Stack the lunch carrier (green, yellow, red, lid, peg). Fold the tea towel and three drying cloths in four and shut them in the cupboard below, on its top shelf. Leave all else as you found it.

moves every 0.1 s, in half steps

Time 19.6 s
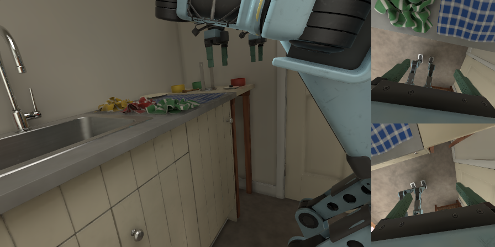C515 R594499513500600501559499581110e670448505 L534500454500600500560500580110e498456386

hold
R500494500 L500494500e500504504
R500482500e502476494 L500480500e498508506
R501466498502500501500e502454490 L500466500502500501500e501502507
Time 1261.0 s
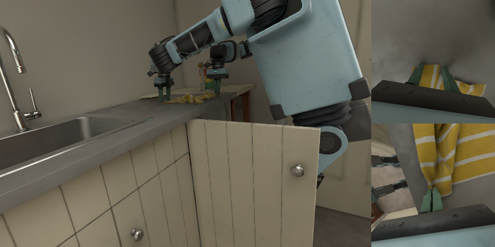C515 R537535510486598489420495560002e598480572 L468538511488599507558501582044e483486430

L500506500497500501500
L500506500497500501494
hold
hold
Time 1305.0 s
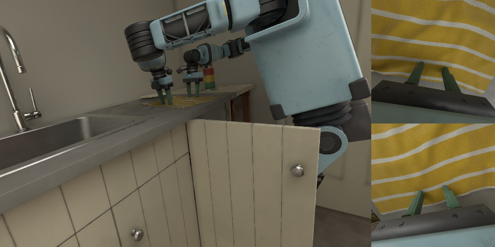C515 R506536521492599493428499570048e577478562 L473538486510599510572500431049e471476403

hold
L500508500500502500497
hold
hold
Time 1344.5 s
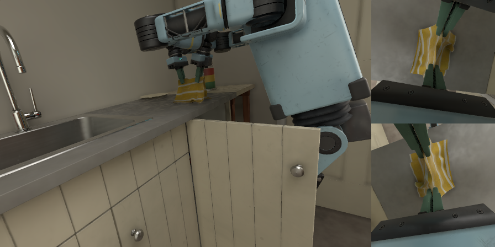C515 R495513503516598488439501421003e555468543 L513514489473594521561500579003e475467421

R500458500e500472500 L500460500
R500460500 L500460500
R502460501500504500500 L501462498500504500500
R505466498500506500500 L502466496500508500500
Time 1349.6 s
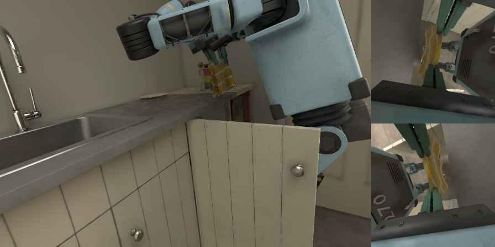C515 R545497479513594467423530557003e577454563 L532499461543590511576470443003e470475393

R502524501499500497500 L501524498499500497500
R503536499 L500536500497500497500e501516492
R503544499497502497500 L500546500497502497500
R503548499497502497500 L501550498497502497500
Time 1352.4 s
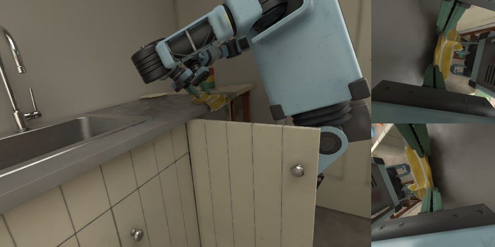C515 R524532497529585455431551552003e574477560 L511533479558581499569450448003e475492402

R483504514 L481504514
R483504514 L481504514
R483504514 L483504514
R483506514 L483504514
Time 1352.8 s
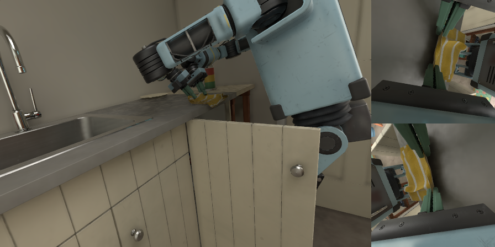C515 R520533500529585455431551552003e572478559 L507534482558581499569450448003e476492405

R484504513 L484504513
R486504512 L485504511
R490502509 L490502509
R494502504
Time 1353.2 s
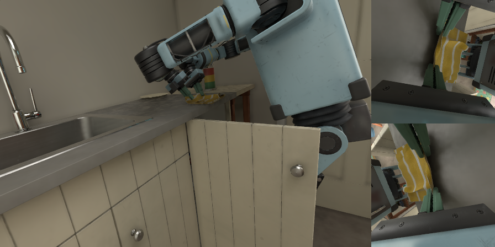C515 R517533502529585455431551552003e571478558 L504535485558581499569450448003e476491408

L497500501
R500500500
L500500500501500498500
hold
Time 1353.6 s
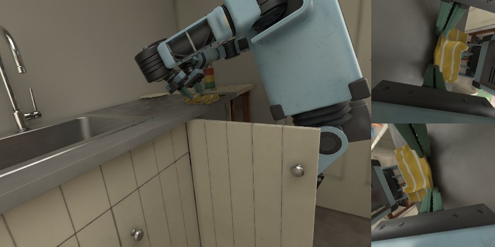C515 R517533502529585455431551552003e571478558 L504535485559581500569450448003e476491408

hold
R499500502 L497500501
R497500503 L497500503
R493500506 L496500505
R491500505500500500510 L493500506500500500510
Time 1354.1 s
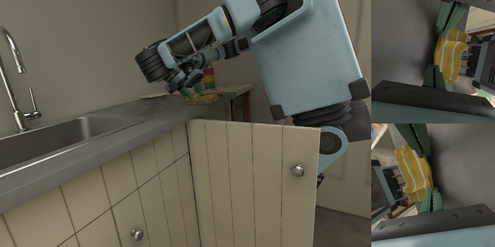C515 R516533503529585455431551552003e570478558 L503535485559581500569450448003e476491408

R491498505500500500506 L493500506500500500506
R494498504500500500506 L493498506500500500506
R496498505 L496498505
R497498503500500500512 L497498503500500500514
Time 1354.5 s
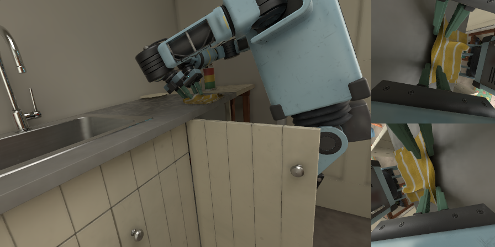C515 R514533504529585455431551552016e570478557 L502535486559581500569450448016e476491410

R497498503 L497498503
R493498506 L493498506
R489500511 L490500509
R484500513 L485502511
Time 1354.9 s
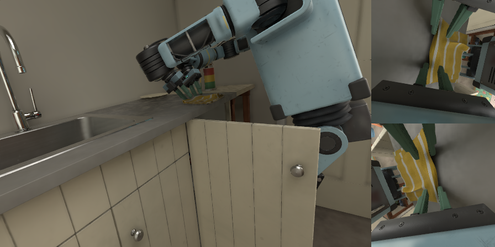C515 R513533505529585455431551552024e569478556 L501535488559581500569450448024e477491411

R481502514502500501500 L480502516501500503500
R480502516e491490492 L480500517
R481500518503500503500 L480498516501500503500
R481494518504500506503 L481494514502500505503
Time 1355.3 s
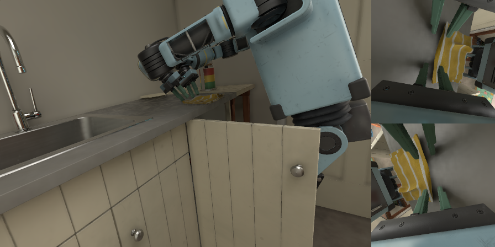C515 R509533508528585456431550552024e567477555 L497535491558582500570451448024e477489415

R486486518505498509500 L483484510507498509500
R488476517510498513500 L480476507510498513500
R490470518513498516500 L481470503511498515500e486474481
R490468518513498516503 L483466504513496516503
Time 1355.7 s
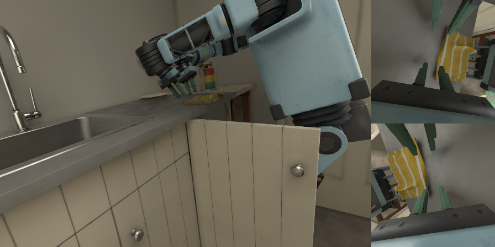C515 R506529512522590461426541554027e568473557 L493531493551586505573459446027e476485413

R492470518511498515500 L484466502513496516500
R494474515510496513500 L485472500510498513500
R495480511507498509500 L488480502507498509500
R498490506 L495490502
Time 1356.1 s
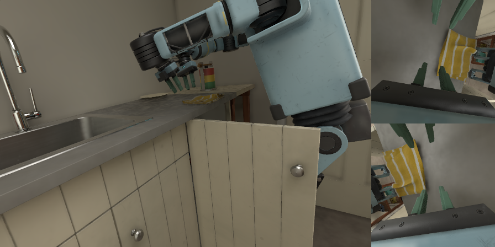C515 R504522516512594469421527555030e570468559 L489524493541590514579473445030e474482409

R499496502501500503500
L498498499500500500500
hold
L500500500
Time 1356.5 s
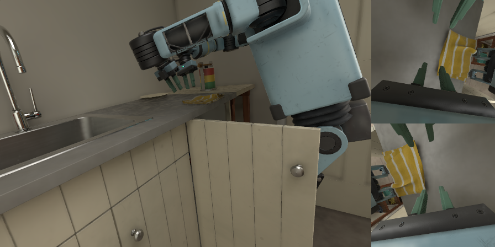C515 R504522516510595470421526555030e571468559 L489523493540590514579473445030e473482409

hold
R505502498 L505502498501500503500
R511502494502500501500 L511502494503500503497
R523502486504500506500 L526502489504502506500
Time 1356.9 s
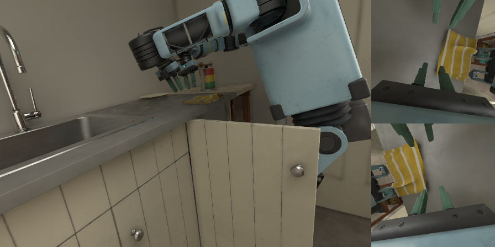C515 R506522515510595471421525556030e571468560 L490524492538591515580476445027e473482408

R534504477507502509500e528490521 L539504484504502510500
R542504472510502513500 L550506480507502514500
R545504471510502513500 L553506477509502515497
R547506470510502513500 L554506475507502514500
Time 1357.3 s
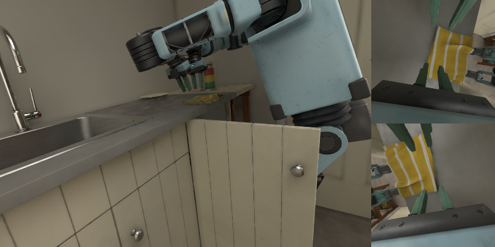C515 R514523510501597477420515558030e578466565 L500524488530593519581486443024e472483402

R547506470510502513500 L555506478507504514500
R547504470508502512500 L555508478507504514500
R547506470506502511500 L553508477506502511500e499500491
R545512471506500507500 L551512478505500509500e500502496
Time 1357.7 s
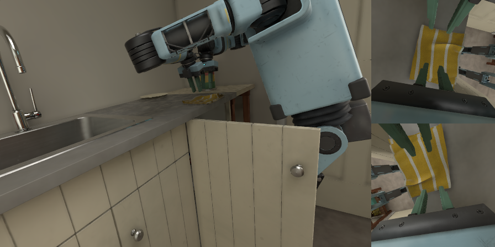C515 R526525503490598484420502560030e583466568 L513526483520595524580498440024e472484399

R540518472503500503500 L547518481503502503497
R534522476e504506502 L541522485500502500500
R530522480 L536522487
R523522486 L525522491
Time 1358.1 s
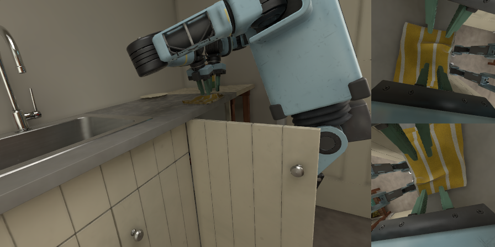C515 R533530498489598485420501560030e584467568 L522531480519595525580499440021e473487399

R515524491 L516524494500500500500
R506522496 L508522497
R501520498 L503520499
R500512500 L500512500
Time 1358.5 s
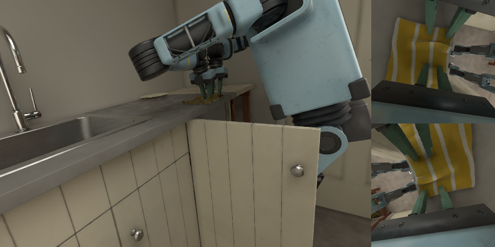C515 R534534497490598485420501560030e584470568 L524535479519595525580499440021e474490399

R500506500 L500508500
hold
R500502500
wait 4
L500498500
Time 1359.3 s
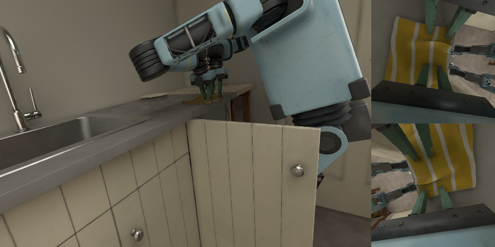C515 R534535497489598484420501560030e584471568 L524536479519595525580499440021e474490399

hold
hold
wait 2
R500504500
hold
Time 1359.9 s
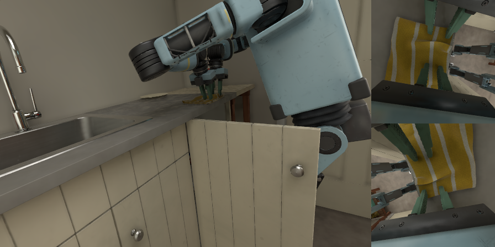C515 R534535497489598484420501560030e584471568 L524536479519595525580500440021e474490399

R500506500
R500506500
hold
R500504500
R500506500
hold
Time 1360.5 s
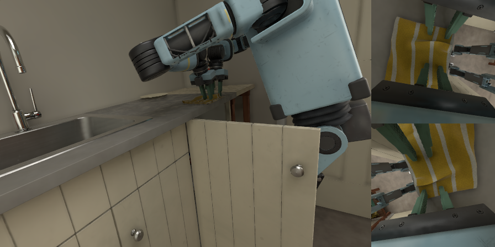C515 R534536497489598484420501560030e584471568 L524536479519595525580499440021e474490399

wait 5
R500504500 L498502499
hold
L500502500
hold
L500502500
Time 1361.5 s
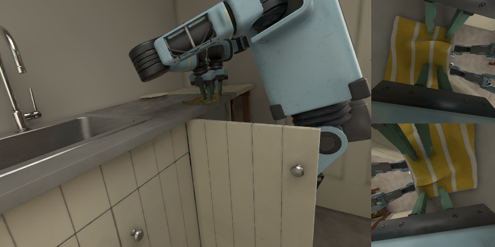C515 R534536497489598484420501560030e584471568 L524536479519595525580500440021e474490399

hold
L498502499
L495504496
L493504491
L489502489
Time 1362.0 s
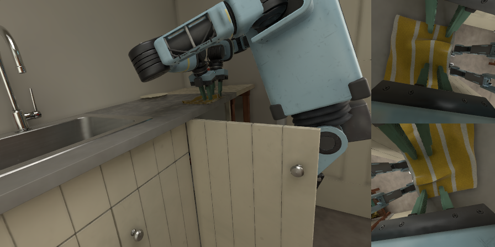C515 R534536497489598484420501560030e584471568 L523536479519595525580500440021e474490397

L489502489
L491502490
L491502490
L489502489
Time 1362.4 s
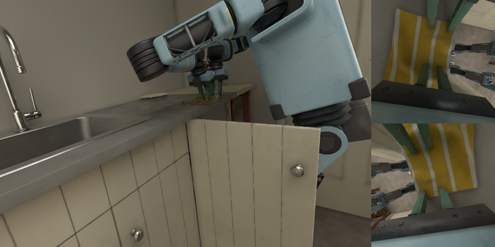C515 R534536497489598484420501560030e584471568 L521536476519595525580500440021e474490394

L489502489
L491502490
L491502490
L491502490
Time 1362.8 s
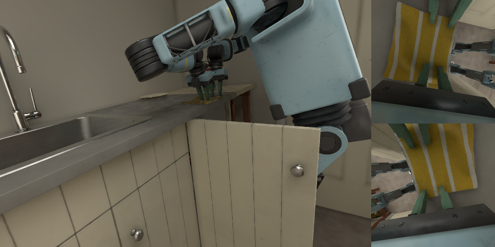C515 R534536497489598484420501560030e584471568 L520536474519595525580500440021e473490391

L492502492
L495502496
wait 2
L498500499
R502500501 L498498499
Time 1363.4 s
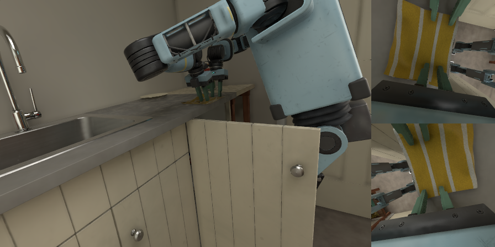C515 R534536497489598484420501560030e584472568 L519536473519595525580499440021e473489390

R500494500 L498492499
R497486501 L497486501499498502500
R497480503 L497480503
R492476508502498501500 L495478507500496500504
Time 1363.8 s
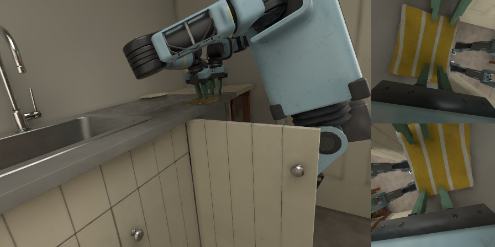C515 R534533497490598485420501560030e584470568 L518533473518595525581500441021e473488391

R481474514 L489478511503492499500
R474472519 L481476514503490497500
R467472525 L478474517505486498500
R464470528499502502503 L478474517505484498505
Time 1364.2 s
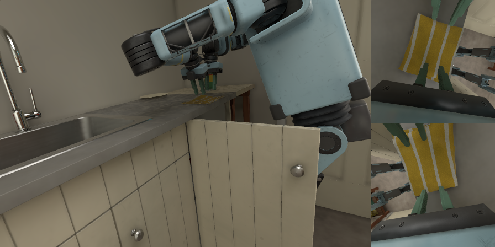C515 R528526502489598485419500559030e584467568 L514527476517594529586500448030e472486391

R467474525 L478476517505486498500
R471476522500500500500 L479480513503488497500
R478484515 L485486509503492497500
R488492508 L493492506503496499500
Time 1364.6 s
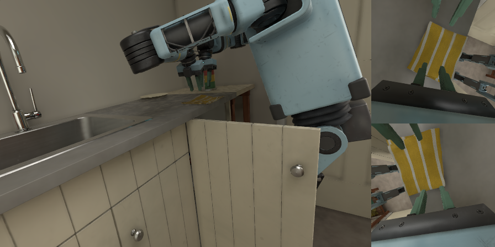C515 R522522506489598485420500560033e584464568 L510524479517593533589500455030e472484390

hold
R499498502
L500500500
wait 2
L497500501
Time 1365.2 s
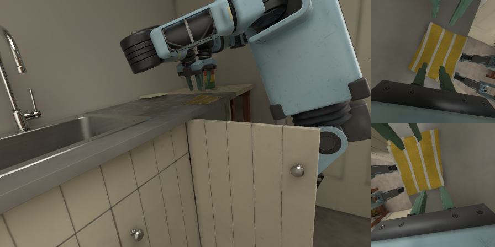C515 R522521506489598485420500560033e584464568 L510523479516593533589500455030e472484390

L497500503 B498500500
L496500505 B497500500
L496500505 B496500501
L493500506 B495501501
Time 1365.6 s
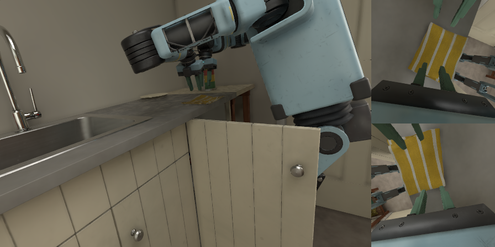C515 R523521506489598485420500560033e584464567 L510523479516593533590500455030e473484390

L490500509 B493501501
L489500511 B492501500
L489500511 B492500500
L488500512 B491500501
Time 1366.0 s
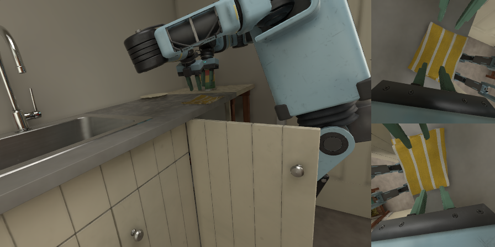C515 R525521503489598485420500559033e587464565 L510523479516593533590500456030e475484389

L485500515 B489501502
L482500516 B488501501
L481498514 B488501501
L482498516 B487501501
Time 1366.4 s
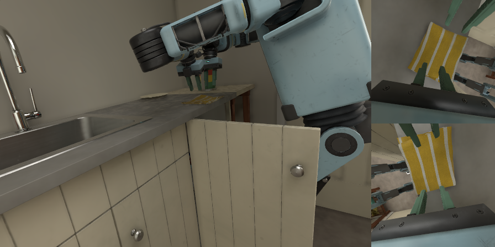C515 R529521500489598485419500559033e590464562 L510523479516593533590500456030e480484387

L481500520500502500500 B486501501
L479500519 B486501501
L479500519 B485501502
L478500521 B485501502
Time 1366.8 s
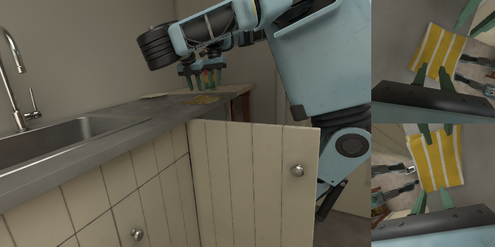C515 R534521496489598485419500559033e595464558 L510523479516593533590500455030e485484386

L477500523 B484502502
L475500522 B484502501
L476500520e499490517 B483501501
L475498522 B483501502
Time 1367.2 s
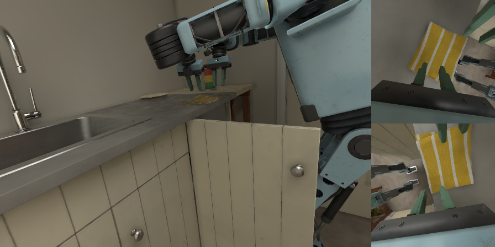C515 R539521491489598485419500558033e600464554 L510523479517593533590500456030e491483385

L475500524 B483501502
L475500522500502500500 B483501502
L475500522 B483501502
L475500522 B484502502
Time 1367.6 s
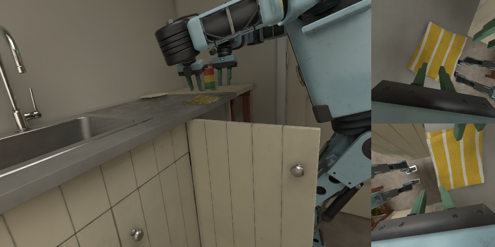C515 R545521486489598485418500558033e605464549 L510523479517593533590500455030e497482384

L477500523 B484502501
L475500522 B484501501
L476500520 B484501501
L481498520 B485501502
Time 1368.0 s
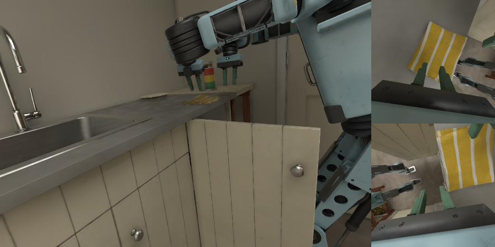C515 R550521482489598485418500558033e610464545 L511523479516593533590500456030e504481384

L479498519 B485501502
L479500519500502500500 B486501501
L481502518 B487501501
L484500517 B488501501
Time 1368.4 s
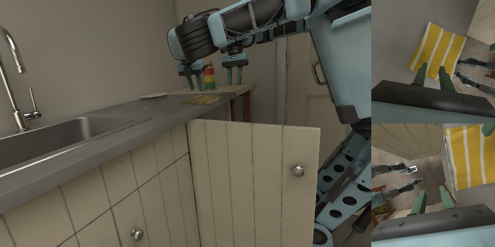C515 R555521478489598485418500557033e614464541 L511523479517593533589500455030e510481384

L483500514 B488501501
L483500514 B489501501
L486500513 B490501501
L486500512 B491501501
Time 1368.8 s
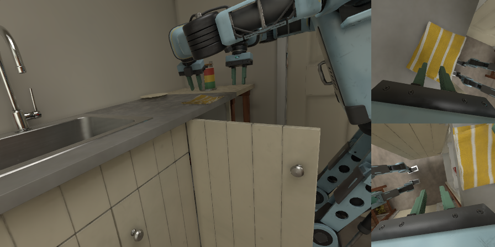C515 R558521474489598485418500557033e618464538 L511523478517593533590500456030e515480385

L489500511 B492501501
L490500509 B494500501
L491500507 B495500501
L492500508 B496500500
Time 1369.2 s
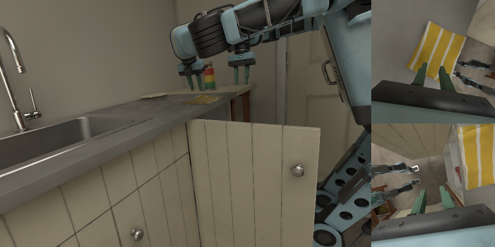C515 R560521472489598485418500557033e620464536 L511523478516593533590500456030e518479385

L496500505 B497500500
L497500503 B498500500
hold
hold
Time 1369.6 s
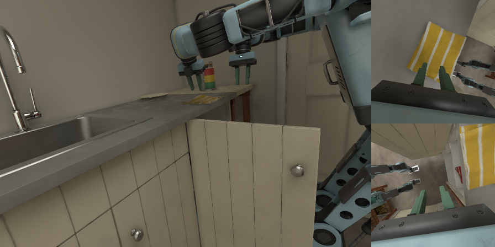C515 R561521472489598485418500557033e621464536 L511523478516593533590500456030e519479385

hold
R498500499501500503500
R497500501504500506500 L502500501
R493502501508498512500 L501502503501498498500
